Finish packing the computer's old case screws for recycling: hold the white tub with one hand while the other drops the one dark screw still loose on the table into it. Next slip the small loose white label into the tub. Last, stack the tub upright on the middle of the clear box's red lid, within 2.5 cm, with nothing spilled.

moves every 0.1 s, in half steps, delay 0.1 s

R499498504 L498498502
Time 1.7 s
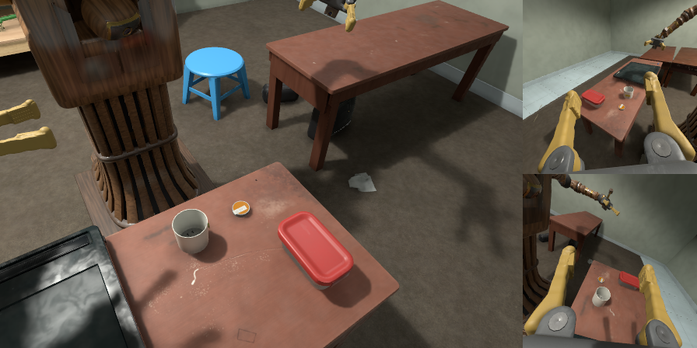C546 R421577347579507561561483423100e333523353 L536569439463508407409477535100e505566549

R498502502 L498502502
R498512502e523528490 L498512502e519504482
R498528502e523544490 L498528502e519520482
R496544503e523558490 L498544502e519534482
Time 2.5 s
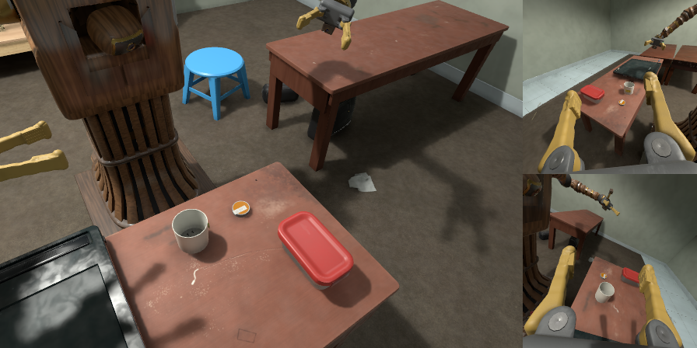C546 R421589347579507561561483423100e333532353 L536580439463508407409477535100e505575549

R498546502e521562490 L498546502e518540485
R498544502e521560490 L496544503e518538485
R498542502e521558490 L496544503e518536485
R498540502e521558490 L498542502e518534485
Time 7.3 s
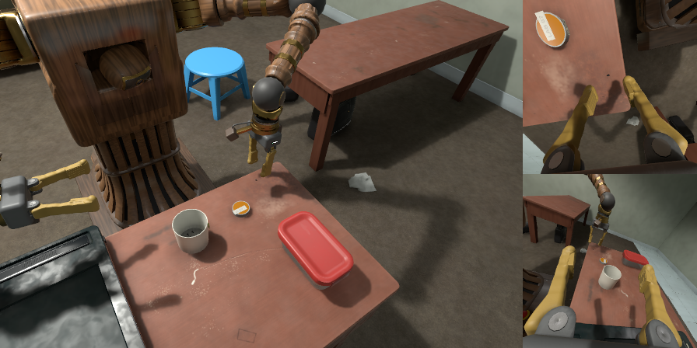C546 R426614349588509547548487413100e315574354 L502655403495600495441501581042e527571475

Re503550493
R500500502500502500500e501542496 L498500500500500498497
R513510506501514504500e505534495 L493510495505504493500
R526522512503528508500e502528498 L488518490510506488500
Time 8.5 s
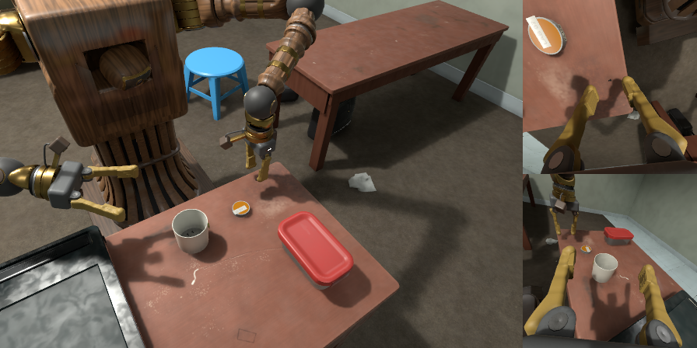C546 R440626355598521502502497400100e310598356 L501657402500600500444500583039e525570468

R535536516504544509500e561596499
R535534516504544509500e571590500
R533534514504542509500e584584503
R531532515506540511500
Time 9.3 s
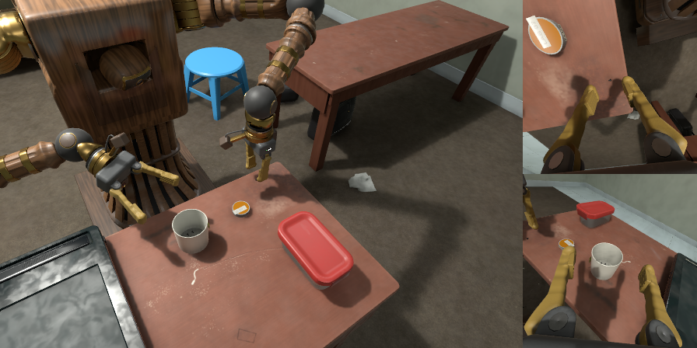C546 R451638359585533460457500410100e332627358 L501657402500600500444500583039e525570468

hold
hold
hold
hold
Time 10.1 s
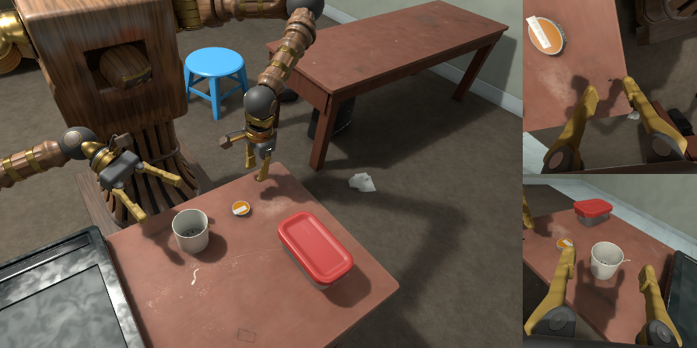C546 R451639359584534458456500410100e334629359 L501657402500600500444500583039e525570468

hold
L498498502
hold
R502502502
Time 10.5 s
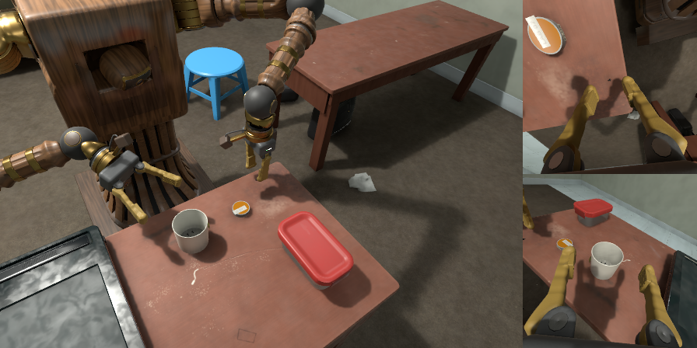C546 R451638359584534458456500410100e334629359 L501657402500600500444500583039e525570468

R513518496
R528538489
R541550481
R547550477
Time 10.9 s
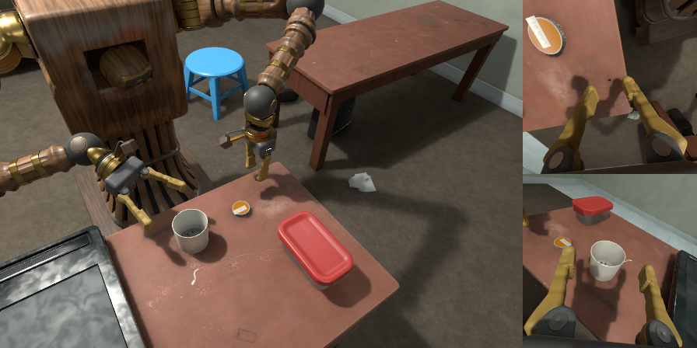C546 R455643358584534458456500410100e336630359 L501657402500600500444500583039e525570468

R547542477
R544534482 L498498502
R536526484
R528520489
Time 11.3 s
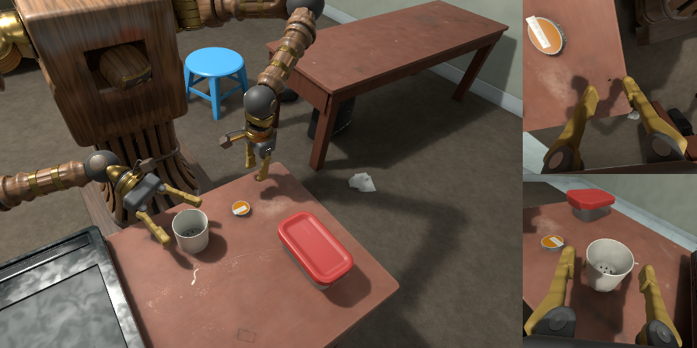C546 R463651354584534458456500410100e342633360 L501657402500600500444500583039e525570468

R517510493
R508504499
hold
R498498502500500500480
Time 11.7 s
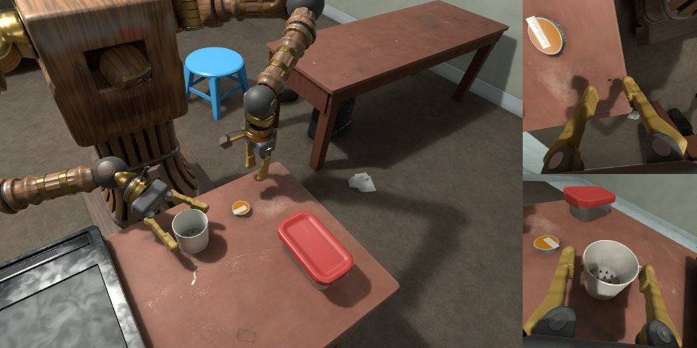C546 R466653352584534458456500410100e346634361 L501657402500600500444500583039e525570468

R498498502
hold
hold
R498498502500500500486
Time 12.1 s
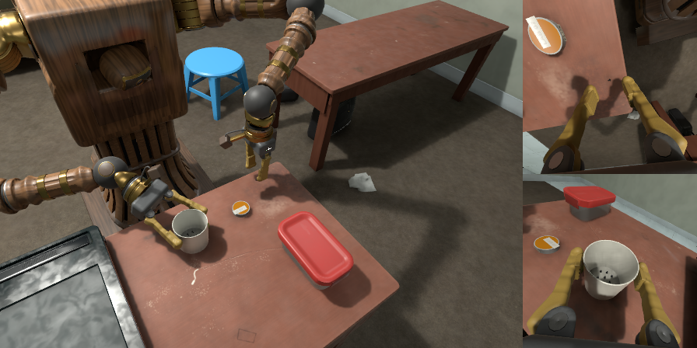C546 R466653352584534458456500410080e346634361 L501657402500600500444500583039e525570468

hold
hold
hold
hold
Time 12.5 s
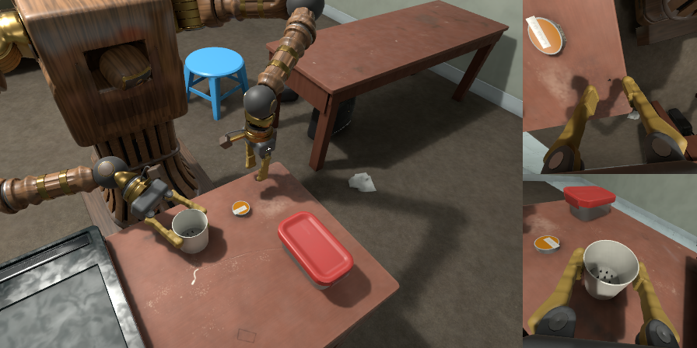C546 R466653352584534458456500410073e345634361 L501657402500600500444500583039e525570468

R500498502500500500490
hold
hold
hold
R498494500
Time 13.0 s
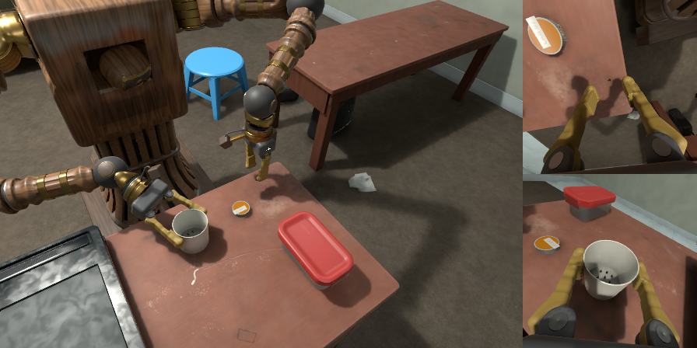C546 R466653352584534458456500410073e346634361 L501657402500600500444500583039e525570468

R498486502
R498476502
R498470502e509492492
R498470500e509492494
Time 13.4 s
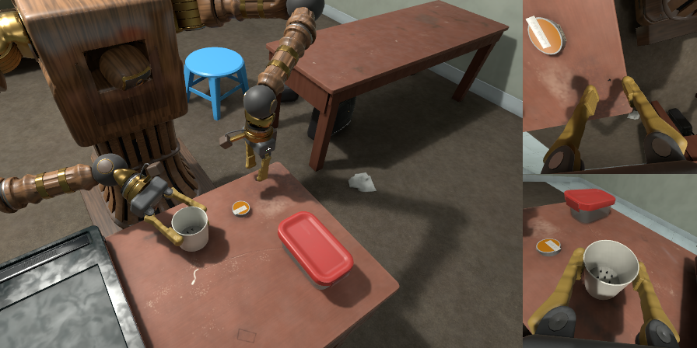C546 R466650352584534458456500410073e346633360 L501657402500600500444500583039e525570468

R498476500
hold
hold
R500498502
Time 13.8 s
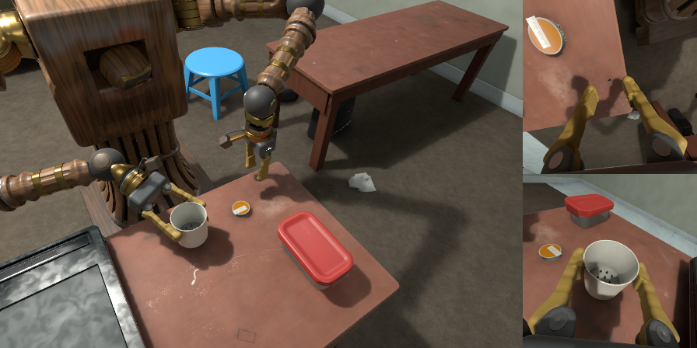C546 R466647352584534458456500410073e346632359 L501657402500600500444500583039e525570468

hold
hold
R499498514 L498498502500506500500
R499498527 L498498502500514500500
R500498547500498500500 L498498502500522500500
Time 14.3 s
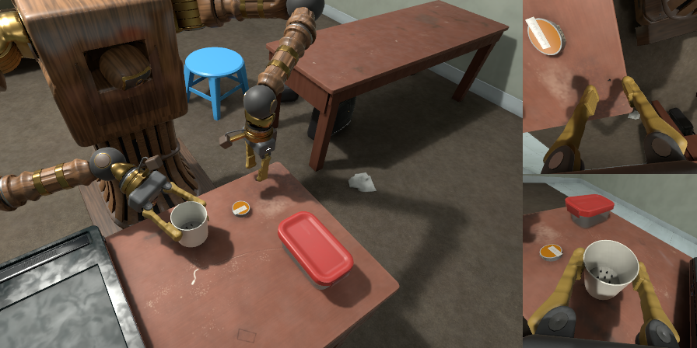C546 R466647353584534458456500410073e346632359 L501657402500600500446500584039e525570468

R501498563 L498500502500530500497
R502498581500496500500 L498500502500536500500
R502498593500496500500 L500500502500540500500
R504500603500496500500 L500498502500542500500e500518490
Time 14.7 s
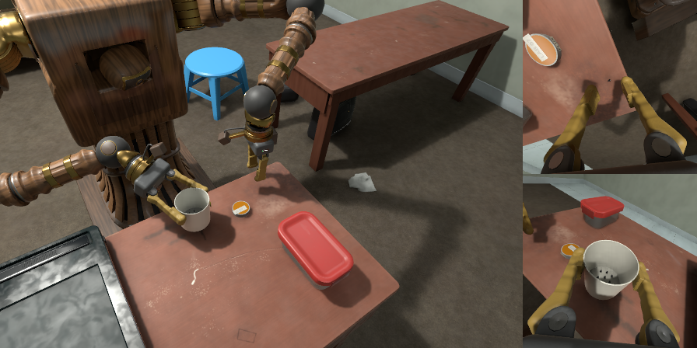C546 R467646365585534460457500410073e349635361 L501657402500600500463500593036e525570468

R503500607498496500500 L500498502500542500500
R503500609498496500500e543540539 L498500502500542500500
R503498609500496500500e544540543 L498498502500542498500
R503500607500496500500e545536545 L498500502500542500497
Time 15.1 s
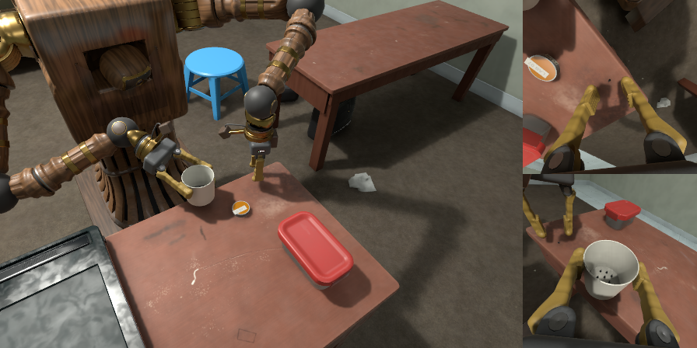C546 R467647384586534461459500409073e356642367 L501657402500600500489500599036e526571468

R504500603500496500500e545532545 L500498502500542500500
R510508592500496500500 L500500502500542500500
R518516578 L498500502500542500500
R528530564500498500500 L498500502500544500500
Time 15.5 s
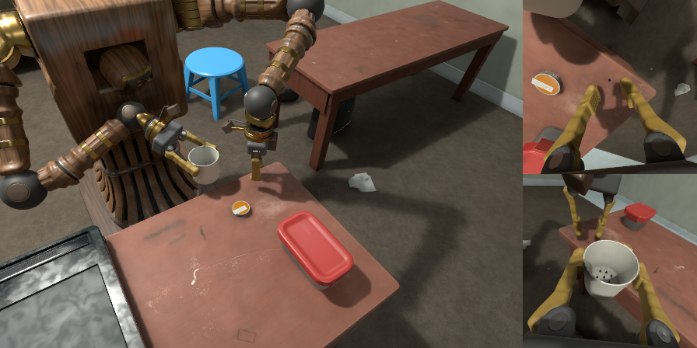C546 R469648401587534463461500408073e364649376 L501658402500600500516500599033e526572468

R536540555 L498498502500544500500
R545552547502498500500 L500498502500542500500
R550560544 L498498502500542500497e500516490
R554564541 L498498502500542500500
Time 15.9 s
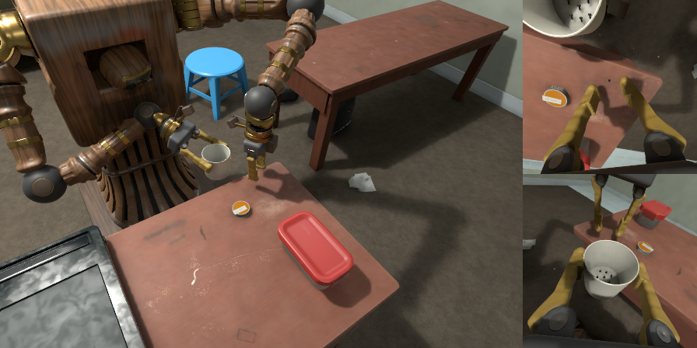C546 R476655411587534464462500408073e371653384 L501658402500600500542500591033e526571468

R554564539500498502500 L498500502500540500500
R551560534 L498500502500534500500
R544552529 L500500502500526500500
R536540520 L500498502500516498500
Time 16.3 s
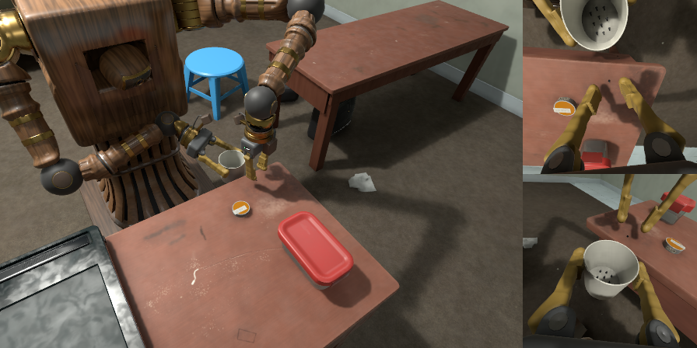C546 R486667417587535465462500407073e378654392 L501658402500600500562500578030e526572468

R526526510
R518514499e510500508
R513504492502500500500e506500501
hold
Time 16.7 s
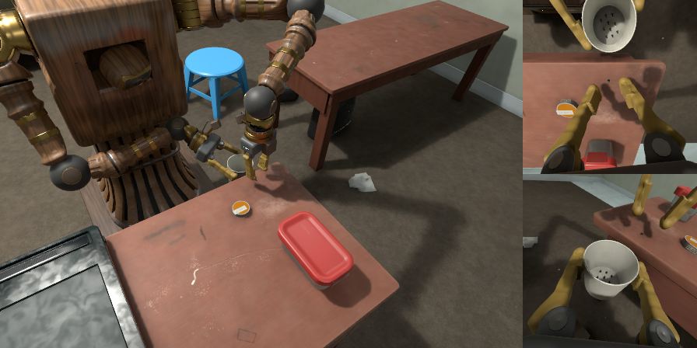C546 R491672419587535465462501407073e381655396 L501658402501600500566500575030e526572468

hold
R500498500
hold
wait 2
R502498498
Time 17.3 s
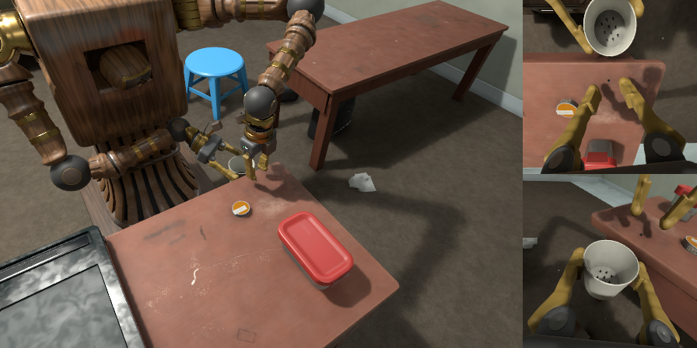C546 R492672418587535465462501407073e381655396 L501658402501600500566500575030e526572468

R503498495
R503498493
R503500493
R503500493
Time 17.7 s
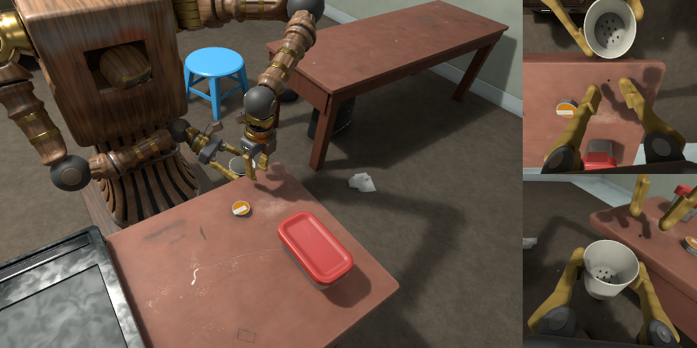C546 R492672417587535465462501407073e382655396 L501658402501600500566500575030e526572468

R503498495
R503498495
R503498495
R498498500
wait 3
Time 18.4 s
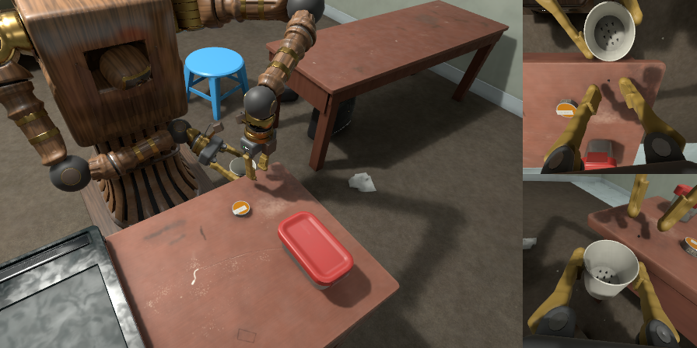C546 R493672416587535465462501407073e382654395 L501658402501600500566500575030e526572468

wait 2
L498508502500492500490
L498518502500486500487
L500526502500486500500
L500526502500490500500
L500518502
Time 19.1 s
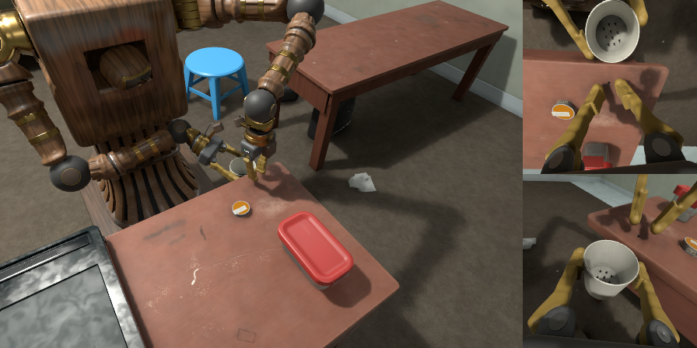C546 R493672416587535465462501407073e382654395 L501660402500600500561500579017e526573467

hold
hold
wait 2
L498502502
L498504502
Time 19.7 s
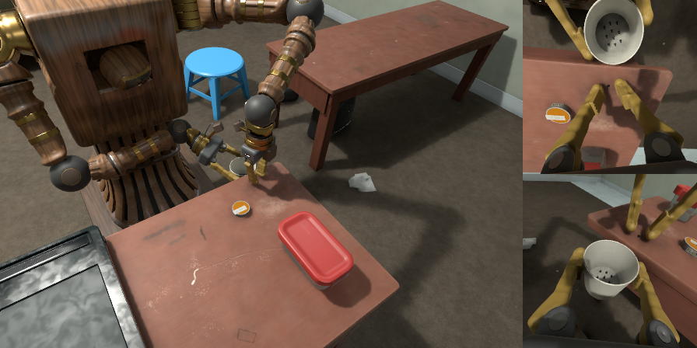C546 R493672416587535465462501407073e382654395 L501663402500600500559500580017e526574467

L498506502
L498506500
L498506500
L498506502
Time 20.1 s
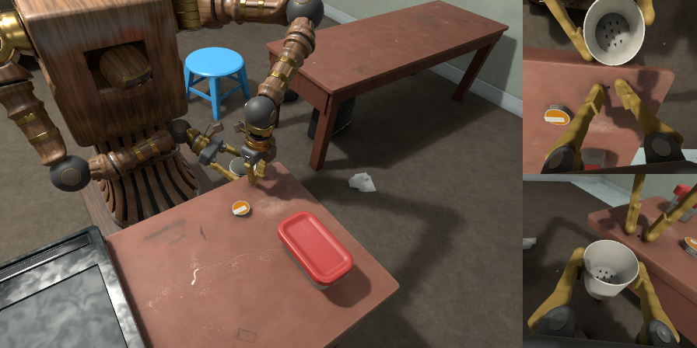C546 R493672416587535465462501407073e382654395 L501664402500600500559500580017e526575466

L498506502
L498508502
L498498502
hold
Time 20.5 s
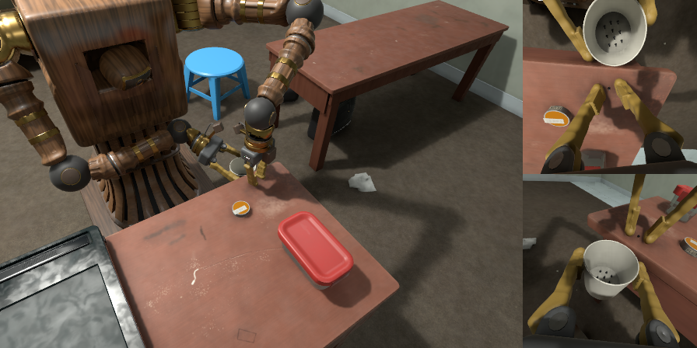C546 R493672416587535465462501407073e382654395 L501665402500600500559500580017e526575466

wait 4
L500502502500500500482
L500504502
hold
L500502502500496498500
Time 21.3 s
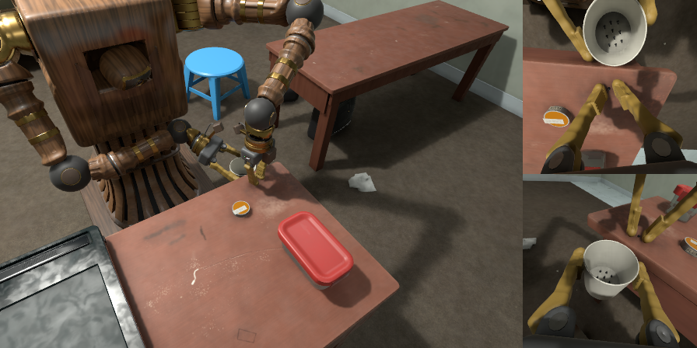C546 R493672416587535465462501407073e382654395 L501665402500600500560500580003e525575466

L500502502500476498500
L500502502500454500500
L500502502500440500500e498514488
L498502502500436500500
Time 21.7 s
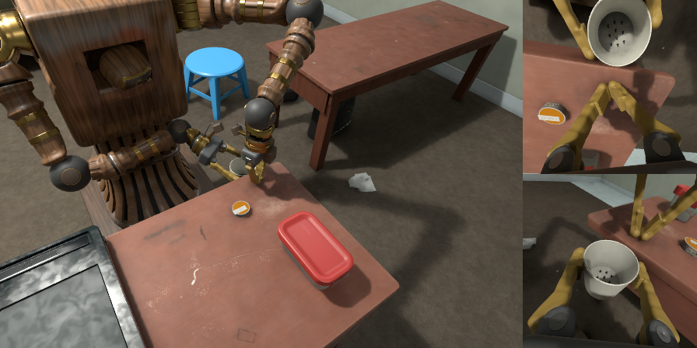C546 R493672416587535465462501407073e382654395 L501665402501600500549500587000e525574466

L498502502498434500500
L498502500498434500500
L498502502500434500500
L498502502500434500500e495510483
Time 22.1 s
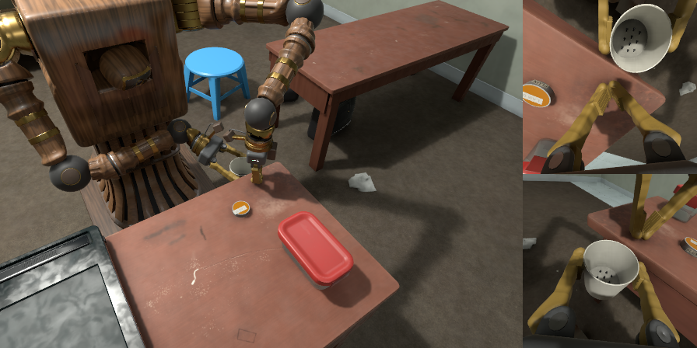C546 R493672416587535465462501407073e382654395 L501665402500600500511500599000e525574466

L498502502500434500500
L498502502500434500500e498514486
L498502502500434500500
L498502502500436500500
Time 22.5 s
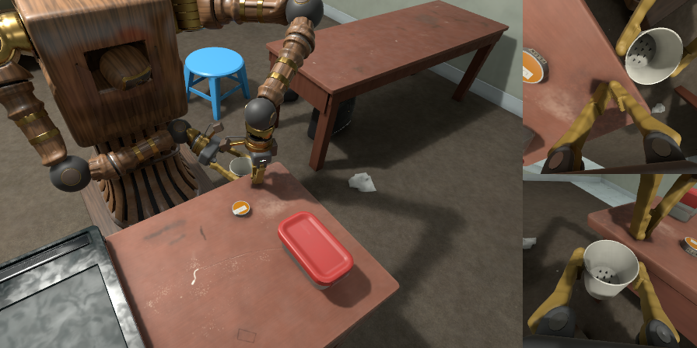C546 R493672416587535465462501407073e382655395 L501665402500600500471500596000e525574465

L494502511500456498500
L487502521500476498500
L481502530500492500500e502514502
L480502534
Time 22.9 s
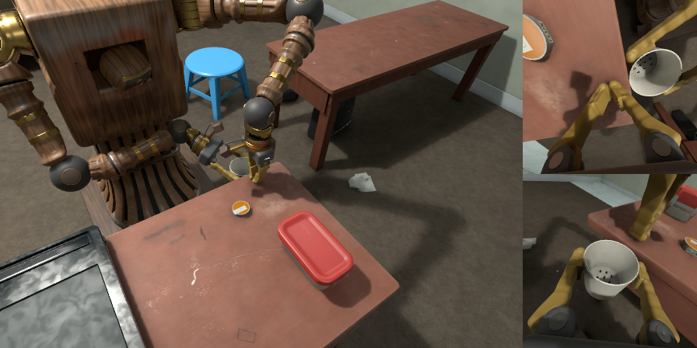C546 R493672416587535465462501407073e382654395 L501665403501600500445501583000e525573466

L480504534500498502500
L480504534
L484506525502498500500
L492506514
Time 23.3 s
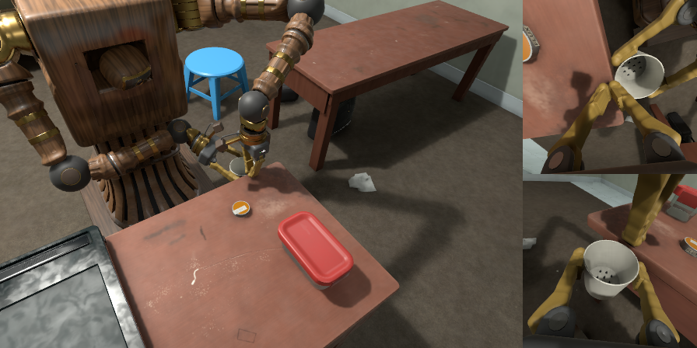C546 R493672416587535465462501407073e382654395 L497665408500600499443501582000e526573469

hold
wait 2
L496500503500500502500
L492500510
L487500519
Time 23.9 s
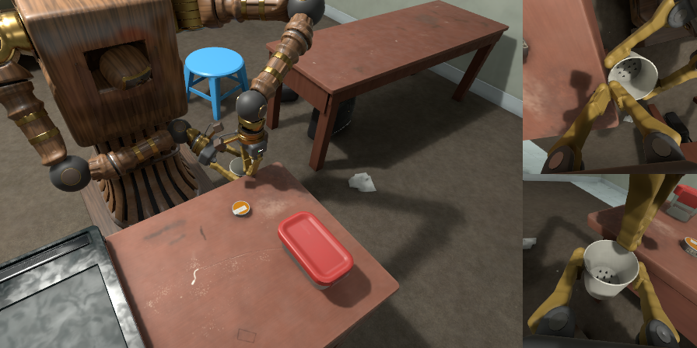C546 R493672416587535465462501407073e382654395 L496665409501600500443500582000e526573469

L487500519
L492498512500498500500
L499494504
L500492502500500500516
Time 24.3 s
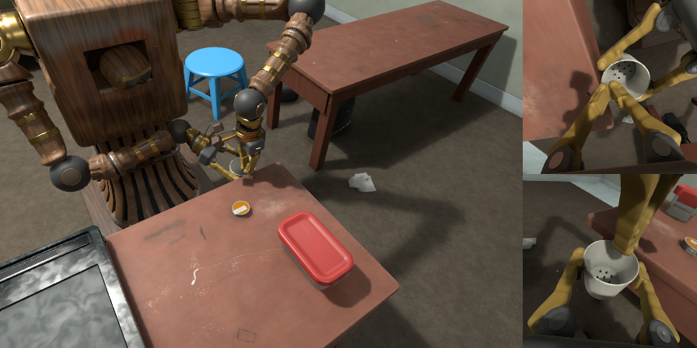C546 R493672416587535465462501407073e382654395 L495666411500600500443500582000e527573471

L498492502
hold
hold
hold
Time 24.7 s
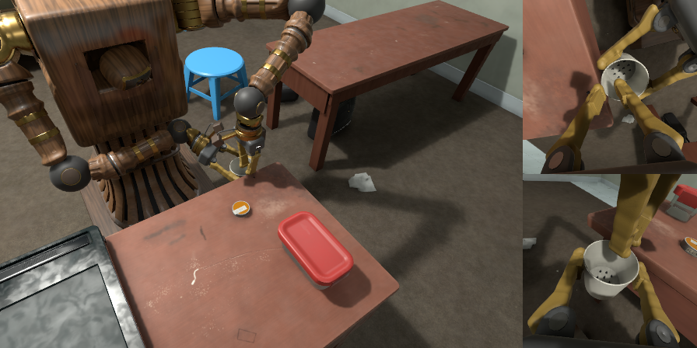C546 R493672416587535465462501407073e382654395 L495665412500600500442500582016e527572471

hold
L500494500500510500500
L502488500500520500500
L502482498500532498500
L502480498500538498500
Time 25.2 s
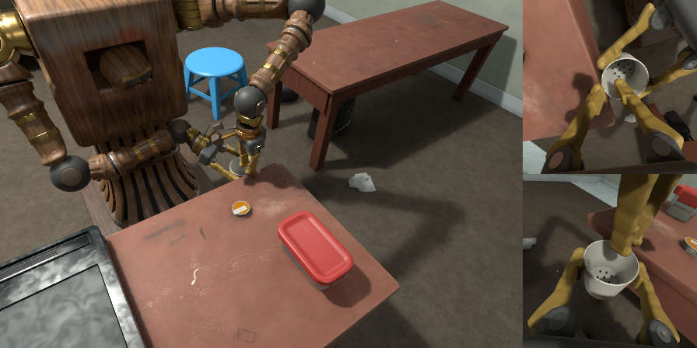C546 R493672416587535465462501407073e382654395 L495664411500600500447500585016e527572471

L503482495500542500500e498506490
L505486493500542500503
L506492491500542500500
L506494489500542500500
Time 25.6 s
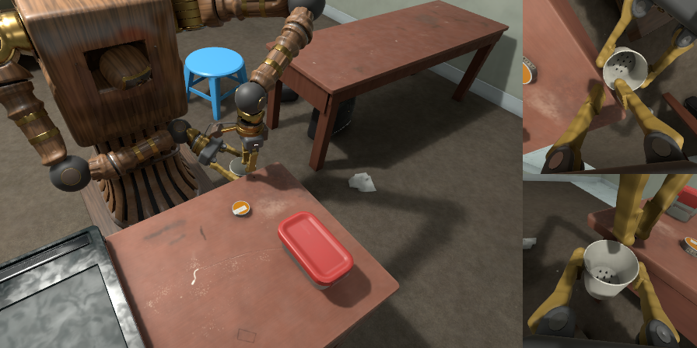C546 R493672416587535465462501407073e382654395 L496661410500600500470500595016e526571472

L508496488500542500500
L510498488500544500500
L510498488500544500500
L510498488500542500500e496516478
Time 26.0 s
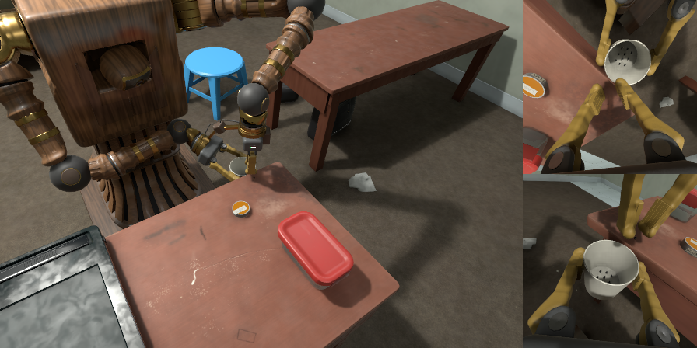C546 R493672416587535465462501407073e382654395 L497660408500600500496500600019e526570470

L508500486500542500500e499518482
L508500488500538498500
L506500491500532498500
L505498493500524498500
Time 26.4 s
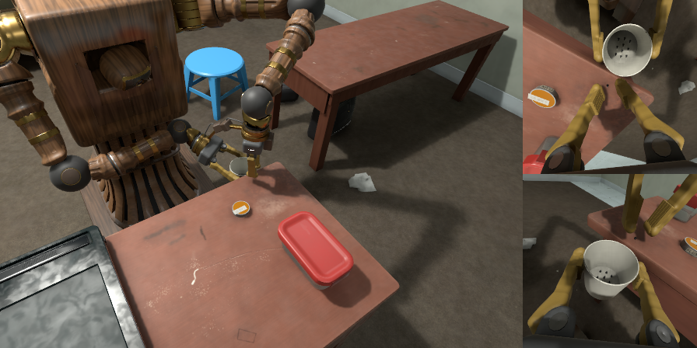C546 R493672416587535465462501407073e382654395 L499660405500600500523500597019e526571469

L502498498500514500500
hold
hold
hold
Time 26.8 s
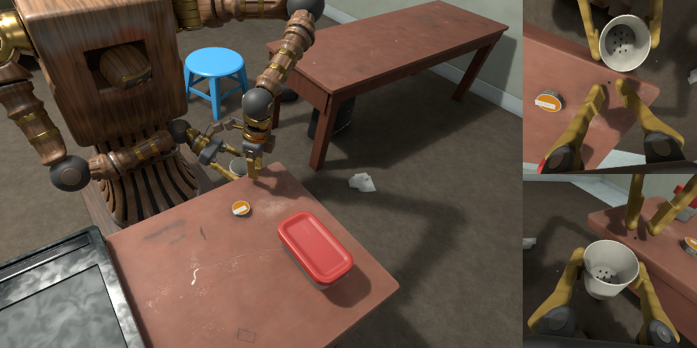C546 R493672416587535465462501407073e382654395 L500660404500600500533500594019e526571468

L500502502500506500500
L498508502500512500500
L498514502500516500500
L498516500500514500500
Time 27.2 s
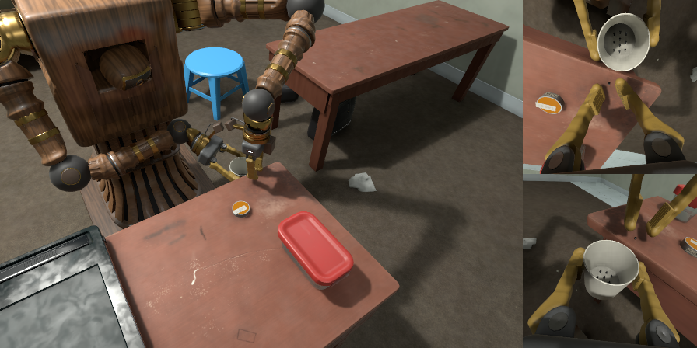C546 R493672416587535465462501407073e382654395 L500661404500600500538500593019e526571468

L498518500500510500500
L498518502500504500481
L498514502
L498510502
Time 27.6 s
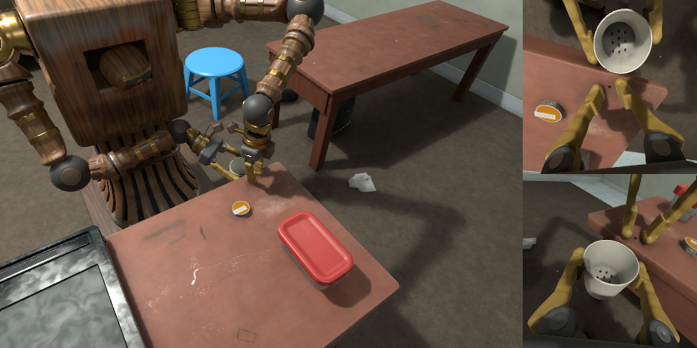C546 R493672416587535465462501407073e382654395 L500665404500600500543500590016e526573467

L498506502
L499504504500496500500
L501504504500478500500e498514488
L501504504500456500500
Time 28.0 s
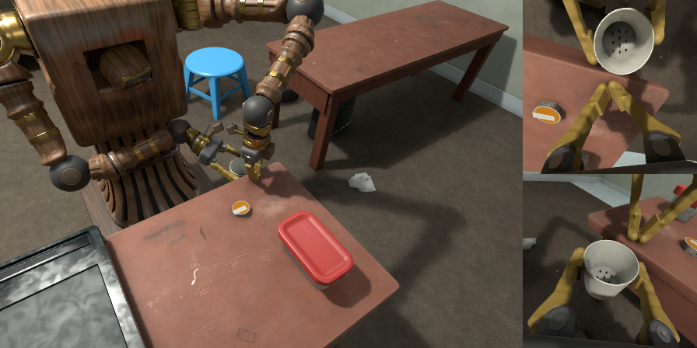C546 R493672416587535465462501407073e382654395 L500665404500600500541500591000e526573467

L501504504500440500500e498518486
L498504502500434500500
L498504502500432500500
L498504502500434500500
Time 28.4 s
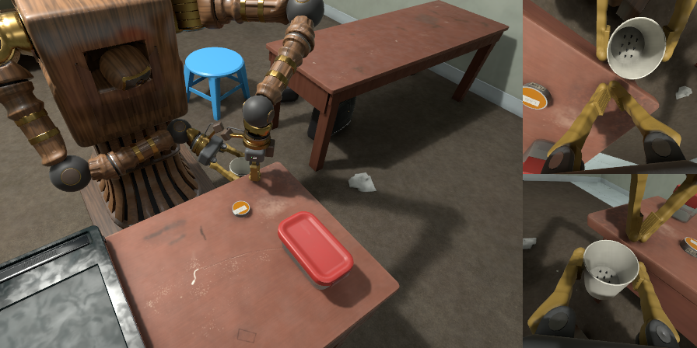C546 R493672416587535465462501407073e382654395 L500665404500600500507500600000e526574467

L498504502500434500500e498512486
L498504502500434500500
L498504502500432500500
L498504502500436500500e498514486
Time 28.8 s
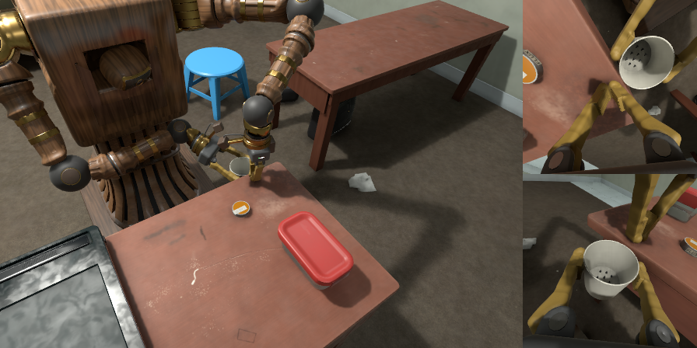C546 R493672416587535465462501407073e382654395 L500665404500600500466500594000e526573467

L498504500500456500500
L498504500500478500500
hold
hold
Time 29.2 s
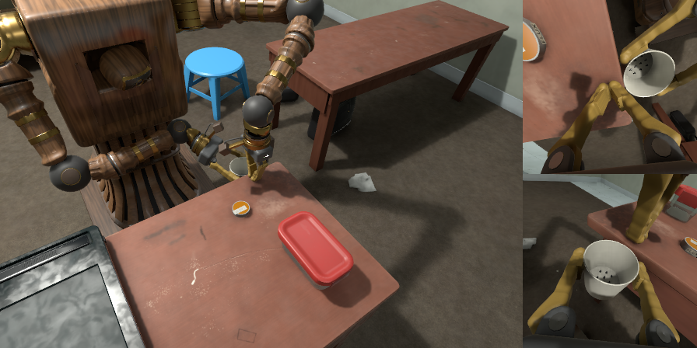C546 R493672416587535465462501407073e382654395 L500665404500600500445500583000e526574467

hold
L495504507500506500500
L494504513500514500500
L489504520500518500500
L488504522500516500500
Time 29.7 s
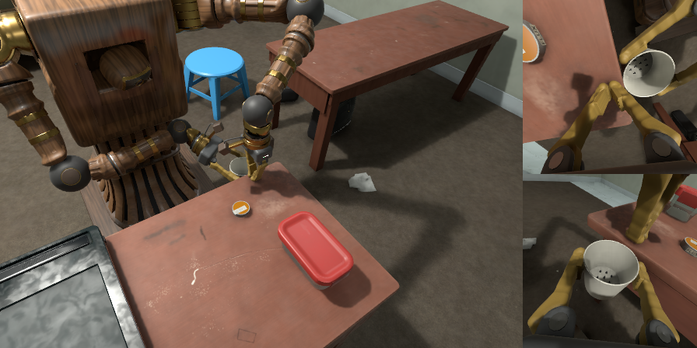C546 R493672416587535465462501407073e382654395 L500665404500600500447500585000e526573467

L486504527
L485504529
L483502531
L485500531502500500500
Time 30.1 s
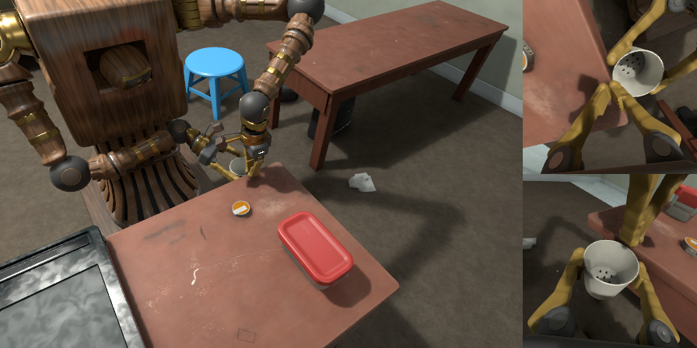C546 R493672416587535465462501407073e382654395 L498665408500600499453501588000e526573470

L490498522
L494496513502500500516
hold
L498494502
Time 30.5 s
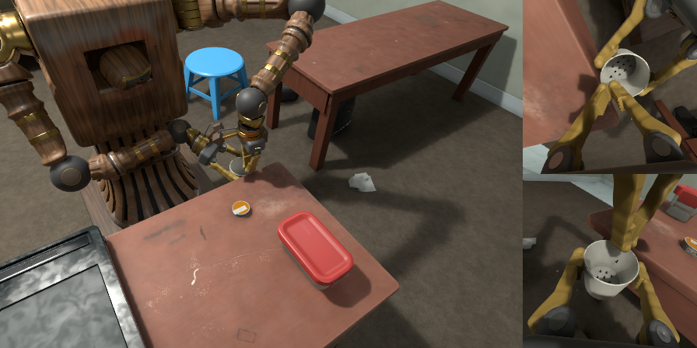C546 R493672416587535465462501407073e382654395 L496665412500600500453500589002e527572471

hold
hold
hold
L498490498495494507503
L497480494492486514507
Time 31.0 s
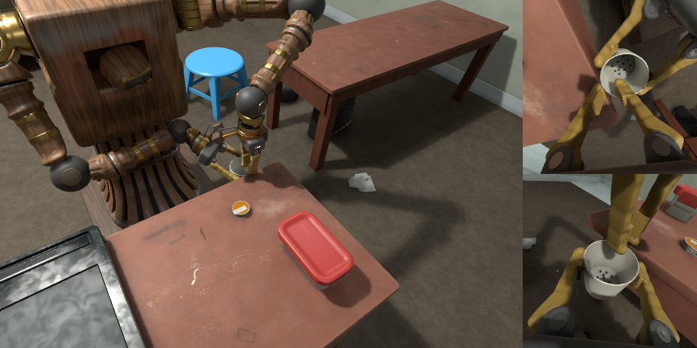C546 R493672416587535465462501407073e382654395 L496664412500600500453500589016e527572471

L498470490487478521500
L500468486484472523503e511520539
L499468482482470525500
L496472478483470527503
